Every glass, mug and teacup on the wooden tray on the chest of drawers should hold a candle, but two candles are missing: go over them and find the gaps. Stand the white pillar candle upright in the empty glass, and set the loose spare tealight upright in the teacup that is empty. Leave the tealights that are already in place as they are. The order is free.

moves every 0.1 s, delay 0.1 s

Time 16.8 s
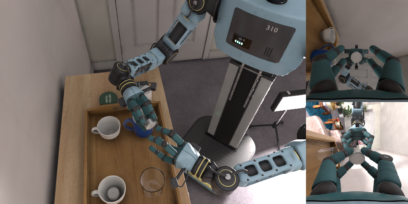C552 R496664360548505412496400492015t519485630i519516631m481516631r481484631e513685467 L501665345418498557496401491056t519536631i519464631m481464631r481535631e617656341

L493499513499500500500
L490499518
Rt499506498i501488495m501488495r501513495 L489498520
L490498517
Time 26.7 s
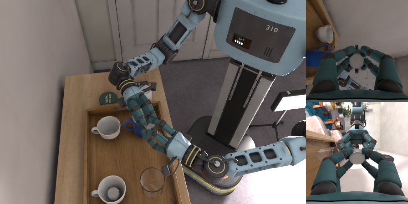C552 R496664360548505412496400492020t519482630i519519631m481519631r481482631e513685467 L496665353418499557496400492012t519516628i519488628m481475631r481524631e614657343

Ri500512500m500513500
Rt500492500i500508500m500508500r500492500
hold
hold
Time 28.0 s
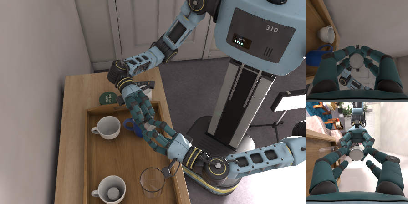C552 R494664362547506412496400491045t519469631i519530631m481531631r481470631e512684469 L497665351418501558495400495012t519516628i519488628m481475631r481524631e614655343

R488500517510498508500 L499511499479505494500
R489501514514498511500 L497513503478505493500
R490502512516498513500 L496513505477506492500
R490503511517498513500 L497513505477506492500
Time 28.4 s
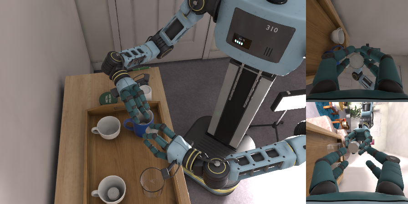C552 R489664368548518414504402482045t519469631i519530631m481531631r481470631e507681473 L497670350422519560489402516012t519516628i519488628m481475631r481524631e612650341

R490503510518498513500e475480500 L497512505477506492500e486475498
R490505508518498514500 L497512505477505493500e487476499
R490505507518498514500 L497513504477505493500
R490506507518498514500 L497513504477505492500
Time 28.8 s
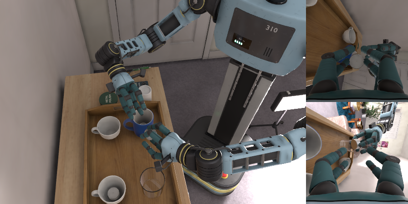C552 R485666372545542421520409463045t519469631i519531631m481531631r481470631e498674475 L495675352429541557482411542012t519516628i519488628m481475631r481524631e608642340

R490507507518498514500 L497513504477506492500
R490507506518498514500 L498513504477506492500
R490507506518498514500 L498513504477506492500
R490506506518498514500 L498514504477505493500
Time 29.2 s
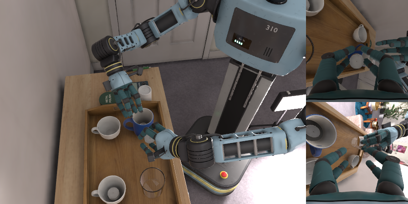C552 R482670374539564433535423446045t519469631i519531631m481531631r481470631e491667473 L494680353437561548479427564012t519516628i519488628m481475631r481524631e603636341

R490507506518498514500 L498514504477505493500
R491507506518498514500 L498514504477505493500
R491507505518498514500 L499513503477506492500
R491507505517498514500 L499513503477506492500
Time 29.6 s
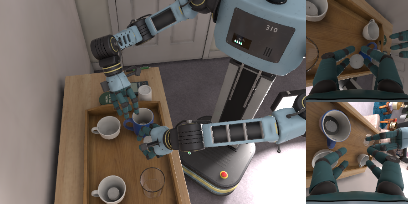C552 R477673376528582449547442433045t519469631i519531631m481531631r481470631e487660469 L493686354445577534478448583012t519516628i519488628m481475631r481524631e598630344

R491507505517498513500 L499514504477506492500
R492506505516499512500 L499515504477505493500
R495503504511499509500 L499514504477505493500
R499501502 L500515503478505493500
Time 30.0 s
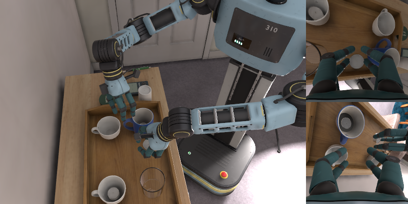C552 R474676378516593467556464425045t519469631i519531631m481531631r481470631e484656463 L492691354455588515480473594012t519516628i519488628m481475631r481524631e592625349

R501500501 L500516503481505494500
L500518503485504496500
L499520503
L500520503496501499500
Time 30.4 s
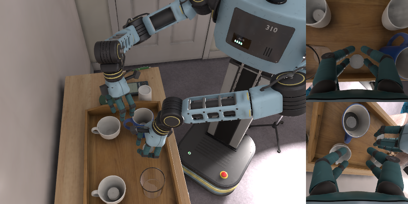C552 R473677379512595472558470424045t519469631i519531631m481531631r481470631e484655462 L491697355461592497485497599012t519516628i519488628m481475631r481524631e586623355

L500515502
hold
hold
hold
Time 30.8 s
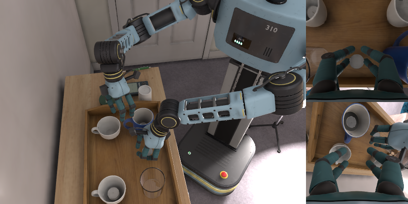C552 R473677379512595472558470424045t519469631i519531631m481531631r481470631e484655462 L491703355463593494486500599012t519516628i519488628m481475631r481524631e584627358

hold
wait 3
L502506500
L503512500
L503516501500499500500
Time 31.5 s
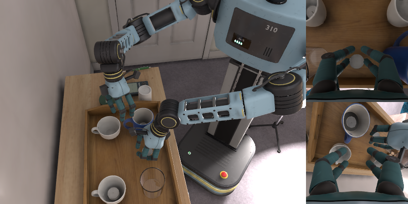C552 R473677379512595472558470424045t519469631i519531631m481531631r481470631e484655462 L490703355462593494486500599012t519516628i519488628m481475631r481524631e584627358

L503515501
L502513501
L502509500
L502505500
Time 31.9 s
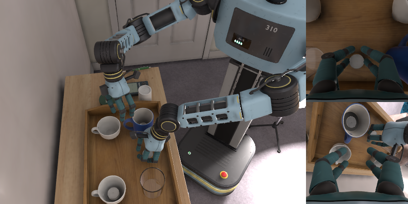C552 R473677379512595472558470424045t519469631i519531631m481531631r481470631e484655462 L491709355463593494485500599012t519516628i519488628m481475631r481524631e584630359

hold
hold
hold
hold
hold
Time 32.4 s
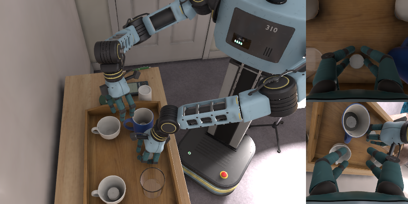C552 R473677379512595472558470424045t519469631i519531631m481531631r481470631e484655462 L491710355463593494485500599012t519516628i519488628m481475631r481524631e583631360

hold
L503499500
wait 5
Li500499500m500513496r500488496
Lt500505502i500494502m500507498r500494498
Lt500513503i500484503m500498500r500503500
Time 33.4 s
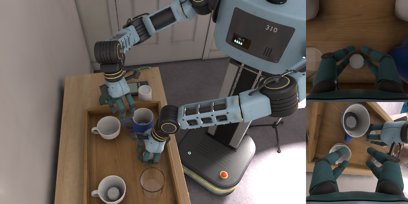C552 R473677379512595472558470424045t519469631i519531631m481531631r481470631e484655462 L491710355463593494485500599012t519516628i519488628m481475631r481524631e584631359

Lt500517502i500480503m500491500r500509500
Lt500513501i500483502m500491500r500510500
Lm500492500
Lm500497500r500504500
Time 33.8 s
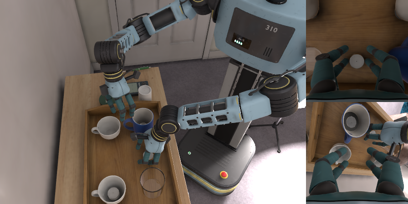C552 R473677379512595472558470424045t519469631i519531631m481531631r481470631e484655462 L491710355463593494485500599045t519531631i519471631m481469631r481531631e584631359

Lr500501500
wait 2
L502498500
L502497500
L502494500
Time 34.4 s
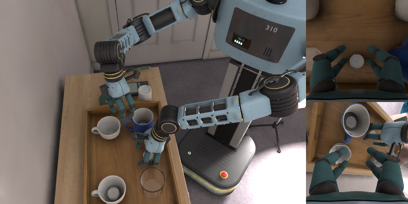C552 R473677379512595472558470424045t519469631i519531631m481531631r481470631e484655462 L491710355463593494485500599051t519533631i519466631m481466631r481534631e584631359

L504485501
L507473501
Re500500497 L511459502e509466486
L516448502
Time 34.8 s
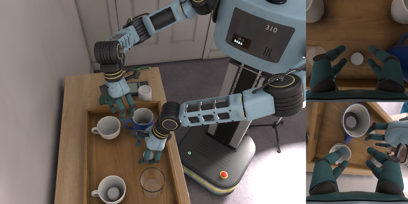C552 R473677379512595472558470424045t519469631i519531631m481531631r481470631e484655462 L492704355462592494485500599051t519533631i519466631m481466631r481534631e585628357

L525442501
R503500499 L534443499
R508502494502500501500 L546450497
R515505486505500502500 L555459495
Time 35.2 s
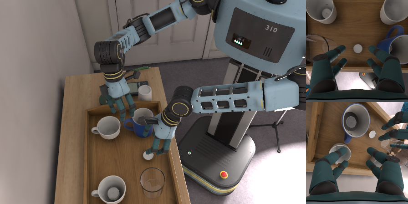C552 R473677378512595472558470424045t519469631i519531631m481531631r481470631e484655462 L500686355462592493485501599051t519534631i519466631m481466631r481534631e592612350

R524509477508499503500 L562469494
R531513469510499504500 L566477493
R536518464511498505500 L568481493
R537522463512498506500 L569483493e560479485
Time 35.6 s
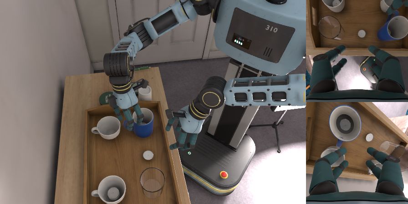C552 R480680371509598481559479422045t519469631i519531631m481531631r481470631e486655453 L520676353461592493485501599051t519534631i519466631m481466631r481534631e609599342

R536528464512498507500 L569483493
R533533468511499507500 L569484493
R526537475509499506500 L568484493
R519538483507499504500 L567484493
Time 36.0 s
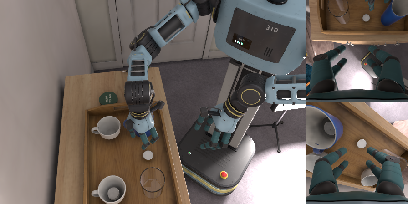C552 R491690359503600495562495421045t519469631i519531631m481531631r481470631e492655437 L543670350461592494485500599051t519534631i519466631m481466631r481534631e631593337

R511533491 L564485494
R505525497 L558486495
R502515500 L546489497
L534492498e536517505
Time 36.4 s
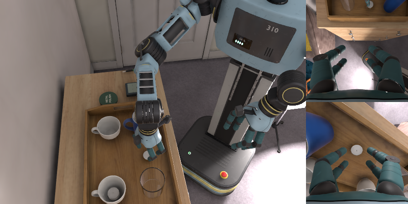C552 R495701356500600501562500422045t519469631i519531631m481531631r481470631e497657431 L563665348461592494485500599051t519534631i519466631m481466631r481534631e655595338

L519496499e520513502
hold
L503500500
hold
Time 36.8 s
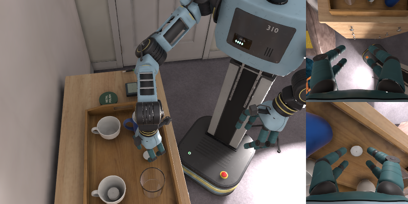C552 R495702355500600500562500422045t519469631i519531631m481531631r481470631e497657432 L570664347462592494485500599051t519534631i519466631m481466631r481534631e665600339

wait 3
R500500502
R499500502 L499500501
R499500502
hold
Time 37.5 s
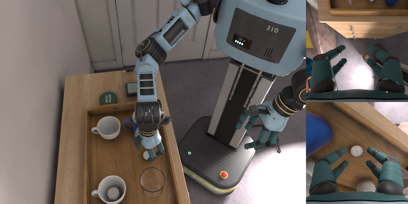C552 R495702356500600500562500422045t519469631i519531631m481531631r481470631e497657432 L570664347462593494485500599051t519534631i519466631m481466631r481534631e665600339

hold
R500501501
R500507501
R501514502
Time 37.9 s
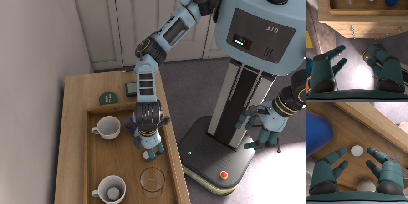C552 R495702356500600500562500422045t519469631i519531631m481531631r481470631e497657432 L570664347462592494485500599051t519534631i519466631m481466631r481534631e665600339

R501519502
R501520502
R500518501 L500499502
R500514501
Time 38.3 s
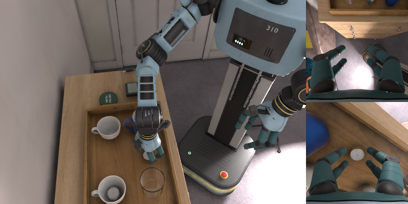C552 R495709356500600500562500422045t519469631i519531631m481531631r481470631e498659432 L570664347462593494485500599051t519534631i519466631m481466631r481534631e665600339

R501509501
hold
hold
hold
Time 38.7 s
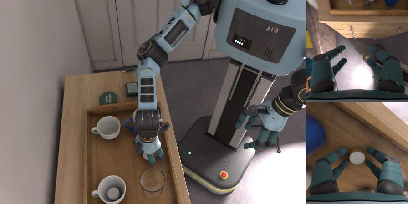C552 R495712356500600500562500422045t519469631i519531631m481531631r481470631e499660432 L570664348462592494485500599051t519534631i519466631m481466631r481534631e665600339

hold
Rt500511500i500489500m500488500r500512500
hold
Rt500511500i500488500m500488500r500512500
Rt500503500i500497500m500498500r500502500
Rt500504499i500494498m500494498r500506498
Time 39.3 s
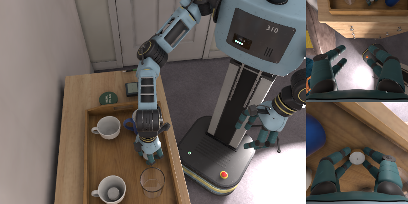C552 R495712356500600500562500422025t519480631i519521631m481520631r481480631e499660433 L570664347462593494485500599051t519534631i519466631m481466631r481534631e665600339

Rt500507498i500490496m500489496r500511496
Rt500508498i500487496m500486496r500513496
hold
Ri500490497m500490497
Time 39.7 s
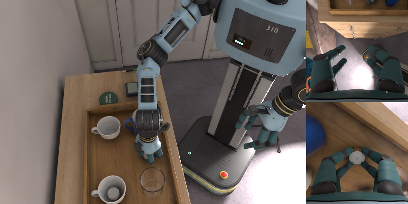C552 R495712356500600500562500422017t519484630i519517630m481516630r481484630e499660433 L570664347462593494485500599051t519534631i519466631m481466631r481534631e665600339

Rm500491497r500511496
hold
hold
R500488501
R500476501
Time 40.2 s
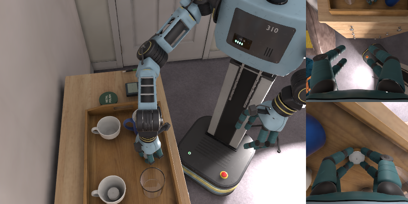C552 R495712356500600500562500422015t519485630i519516630m481514630r481484630e499660433 L570664347462592494485500599051t519534631i519466631m481466631r481534631e665600339

R499459502
R497449504
R485448511
R472456520m500493497r500512496e485487510
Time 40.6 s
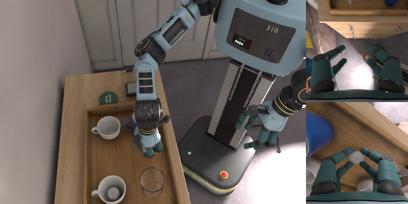C552 R494698356500600500562500422014t519485630i519516630m481513630r481484630e496657432 L570664347462592494485500599051t519534631i519466631m481466631r481534631e665600339

R457471529
R449485535
R445494538m500494498r500511496
R444499539m500495498
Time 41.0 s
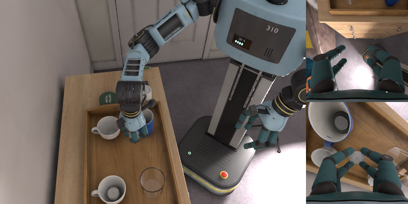C552 R480689365500600500562500422014t519486630i519516630m481513629r481484630e491653438 L570664347462592494485500599051t519534631i519466631m481466631r481534631e665600339

R446501538
R451504534
R463508526m500493497
R475511518
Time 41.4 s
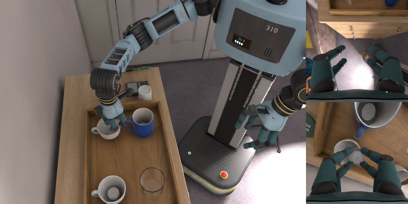C552 R462690377501600500562499422015t519484630i519516630m481515630r481485630e485651448 L569664348462592494485500599051t519534631i519466631m481466631r481534631e665600339

R487509510
hold
hold
R501499501500500501500
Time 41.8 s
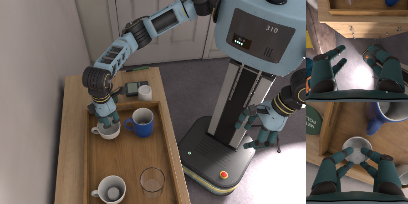C552 R457693380500600500562500422015t519484630i519516630m481515630r481485630e484651451 L569664348463593494485500599051t519534631i519466631m481466631r481534631e665600339

R501499501
hold
R501504501
R501512501
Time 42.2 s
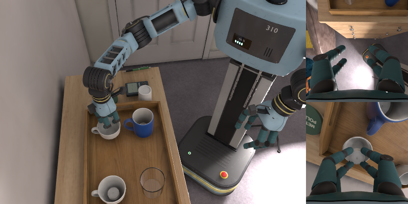C552 R457693380500600500562500422015t519484630i519516630m481515630r481485630e484651451 L569664348463593494485500599051t519534631i519466631m481466631r481534631e665600339

R501518501
R502520501
R501518501
R501514501
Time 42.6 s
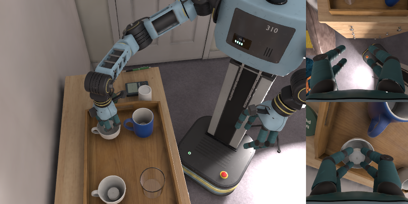C552 R458699380500600500562500422015t519484630i519516630m481515630r481485630e485653452 L569664348463593494485500599051t519534631i519466631m481466631r481534631e665600339

R501509501
hold
hold
R501500500
